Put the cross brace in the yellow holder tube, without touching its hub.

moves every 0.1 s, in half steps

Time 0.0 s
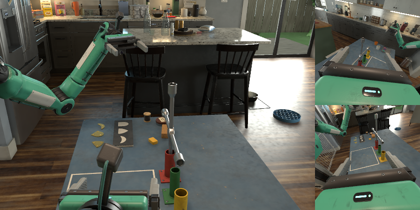C523 R485579350503531595600498497110e420628279 L479558507549517415413501450110e395620540

R499498498 L499498498500500500497
L501500489503494503500
L506504476505486509496
L511508464507480515500
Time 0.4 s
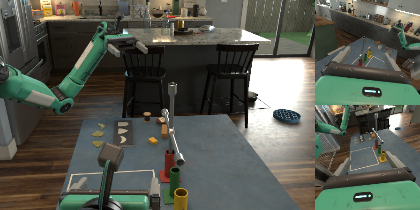C523 R485579351503531595600498498110e421628279 L481559504554522419417498444103e394620541

L513510457510476518500
L514510454511472519500
L515510453511472519495
L515510456510474518500
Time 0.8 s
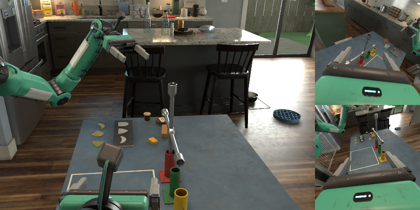C523 R485579350503531595600498497110e421628279 L485562494565537433431492428098e390613546

R497500500 L515510456510474518497
L514512454511472519500e517446523
L512512456513472518496
L513512457511474517500
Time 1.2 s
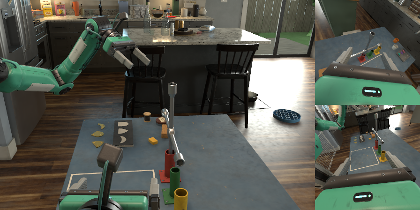C523 R485579351503531595600498497110e421628279 L488565484571552452449490415091e393601551

L513512457510474518500
L515512459508474519500
L516514457511474519495
L516514457511472519500
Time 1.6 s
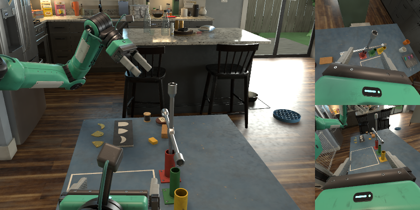C523 R485579351503531595600498498110e421628279 L492569475570565471469491405086e408594548

L516514460510472518497
L517516462510474518500
L519518463511474519497e581480450
L523518465511474519500e572468455
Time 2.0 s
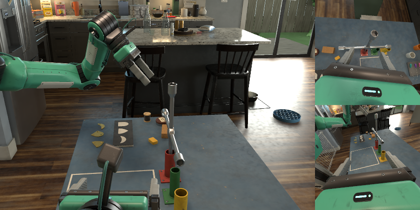C523 R485580350503531595600498497110e420628279 L497573467564576491490496401080e427590537

L527520470510474518497e560462459
L526520478508482512500e537466476
L522518486e512472498
L515512495e501484502
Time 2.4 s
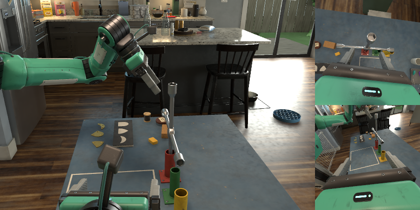C523 R485580350503531595600499498110e420628279 L503578463558581501501501400077e436582532

Le498494501
hold
hold
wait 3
L496496501
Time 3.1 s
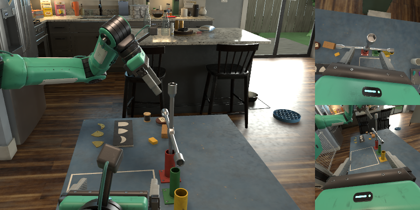C523 R485580350503531595600498497110e420628279 L503578463558581501501500400077e435582533

hold
hold
L499500498500500500492
L509512498
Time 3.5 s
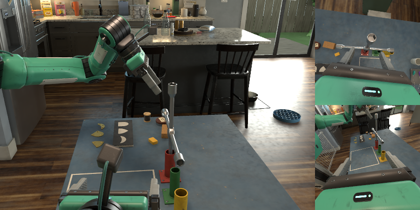C523 R485579350503531595600498498110e420628279 L503578463559581500501500400070e435582533

L520528496500500500492
L533542496
L539552496500500500492
L537552497
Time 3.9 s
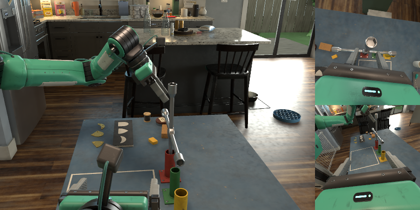C523 R485580350503531595600498497110e420628279 L510587462558581501501500400054e436586531

L531544500500500500492
L521532500
L514522501500500497500
L506510500
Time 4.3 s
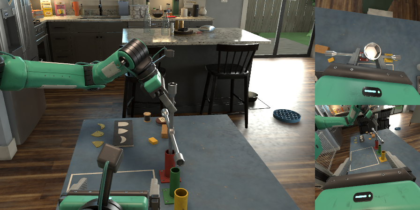C523 R485579350503531595600498498110e420628279 L516595462558581501501500400046e435589530

hold
hold
L497498500500500500460
L497498500500500500460
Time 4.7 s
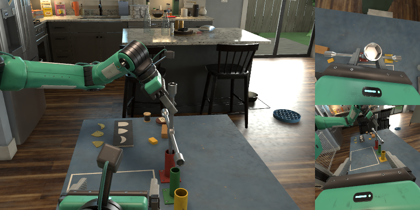C523 R485579350503531595600498497110e420628279 L516595462559581501501500400045e435590530

L499498498500500500460
L498496501500500500477
L498496501
hold
hold
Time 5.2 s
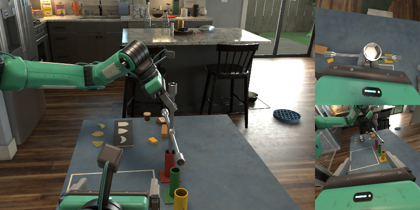C523 R485579350503531595600498498110e420628279 L516596462558581500501500400014e435590530

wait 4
L497494500
hold
hold
L497484500
L497472500
L497452500
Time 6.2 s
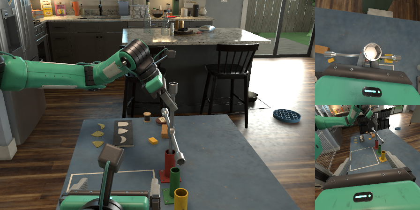C523 R486580351503531595600499498110e420628279 L517594462558582501501500400014e436589530

L493438498
L490418498
L493408498
L496408498
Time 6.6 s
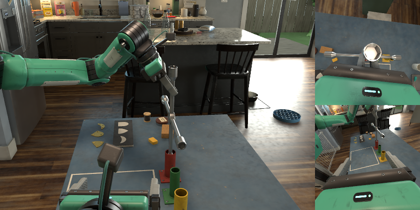C523 R485579351503531595600498498110e420628279 L516579462558581501501500400014e440582528

L496412498e519444492
L497412490500504497500e515436495
Re503498500 L496416477500508497500e513432491
L500434450500510497500e523436478
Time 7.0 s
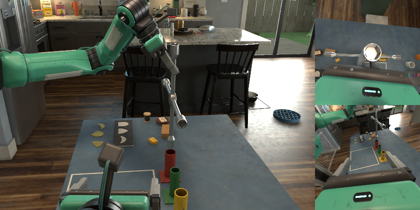C523 R485579351503531595600498498110e420628279 L517562460557582499498500400014e444568526

L503454426500512497500e532460460
L504472410500514497500e540480445
L504484402499514498500e540488439
L505490401499514498500
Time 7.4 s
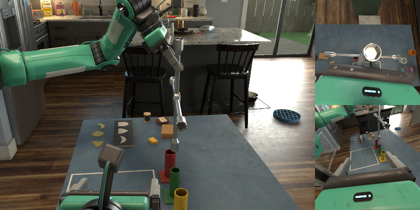C523 R486580350503531595600499498110e420628279 L519557441558581493488500401014e452562515

L504490402499514498500
L502490407502514499500
L501494412502512499500
L502498425499510498500
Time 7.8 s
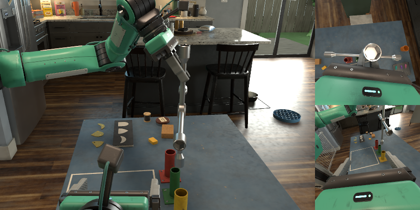C523 R485580350503531595600499498110e420628279 L521557420557581488478501403014e459560501

L501502439499510498500
L498512460
L498518476
L497518490
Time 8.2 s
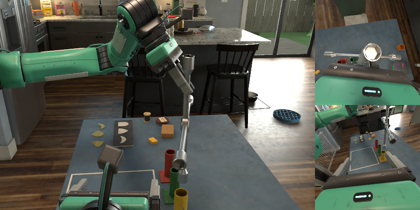C523 R485580350503531595600499498110e420628279 L522562409556581485474500404014e462561494

L494514500
L493510504
L493506504
L494500502
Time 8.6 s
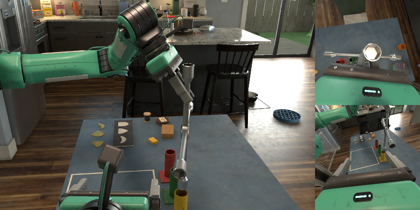C523 R485580350503531595600499498110e420628279 L522566409556581485474500404014e462564494

hold
hold
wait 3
L493492504
hold
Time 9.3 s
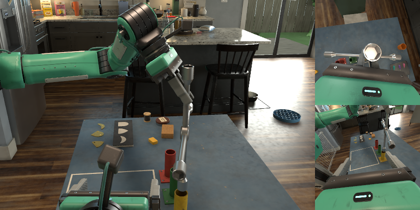C523 R485580350503531595600499498110e420628279 L522567409556581485473500404014e462564494

hold
L495490504
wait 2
L493494504
L491500502
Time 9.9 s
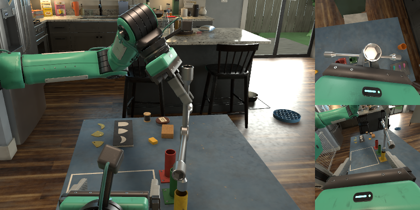C523 R485580350503531595600499498110e420628279 L521567409556581485474500404014e462564495

L493506504
L494510502
L494514502
L494514502
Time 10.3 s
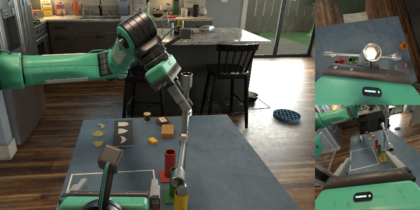C523 R485580350503531595600499498110e420628279 L521572409556581485474500404014e461567496

L494506502
hold
hold
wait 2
L495504504
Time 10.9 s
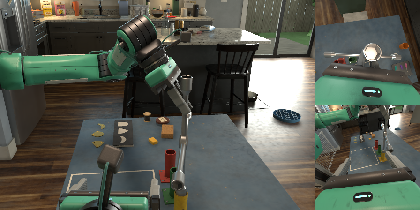C523 R485580350503531595600499498110e420628279 L521573409556581485474500404014e461568496

L495520504
L495538504
L494548502
L494550502
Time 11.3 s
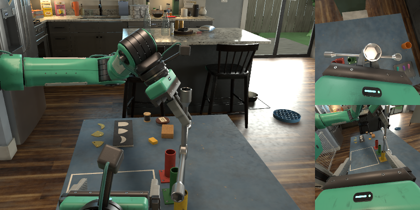C523 R485580350503531595600499498110e420628279 L521581409556581485474500404014e460573498

L494544502
R496496501 L494536502
L494528502
L494516502
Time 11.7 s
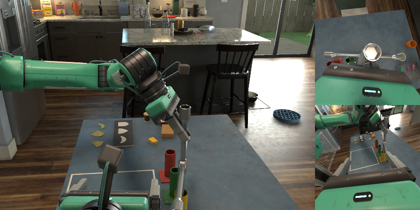C523 R485580350503531595600499498110e420628279 L521593409556581485473500404014e459579499

L494508502
L496500501
hold
hold
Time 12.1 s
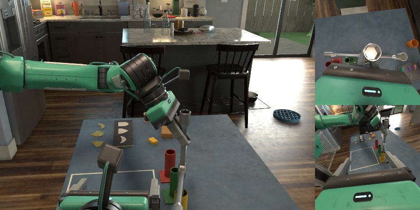C523 R485579350503531595600498498110e420628279 L521596409556581485473500404014e458581499

L496496501499500498536
hold
L495498504500500500500
hold
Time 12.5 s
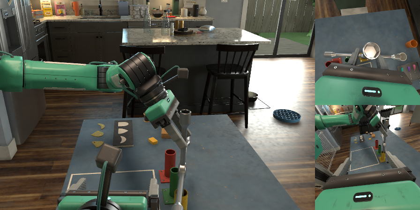C523 R485579350503531595600498497110e420628279 L521595409557581484473500404050e458580500

L498500501500500500534
L490488503
L480474507500500500520
L467456510
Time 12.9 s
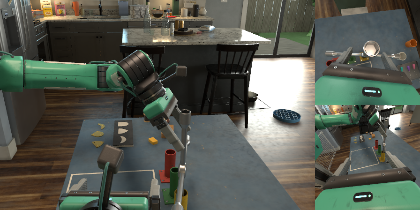C523 R485580350503531595600499498110e420628279 L519592410557581484473500404091e458579500

L458444512500500500506
L452434515
L450428516500500500507
L454432513
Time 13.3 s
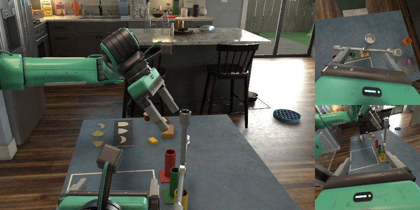C523 R485579350503531595600498498110e420628279 L511581412557581484473500404104e458573503

L459444511501500502506
L468460509
L480474507
L491484505
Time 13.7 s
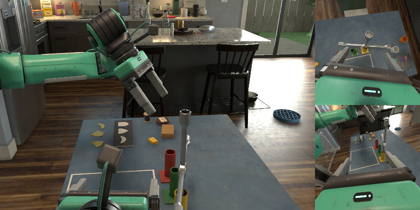C523 R485579350503531595600498498110e420628279 L503570414556581485473501404110e458567503

hold
hold
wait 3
L497500500
hold
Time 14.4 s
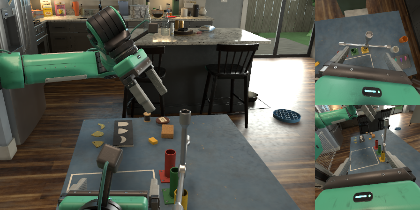C523 R485579350503531595600498498110e420628279 L503569414556581485473501404110e458567503

hold
hold
hold
hold
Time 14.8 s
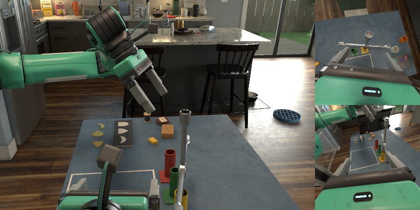C523 R485579350503531595600498498110e420628279 L503569414556581485473501404110e458567503

hold
hold
hold
hold
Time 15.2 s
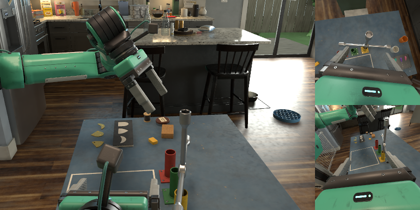C523 R485579350503531595600498498110e420628279 L503569414556581485473501404110e458567503

done
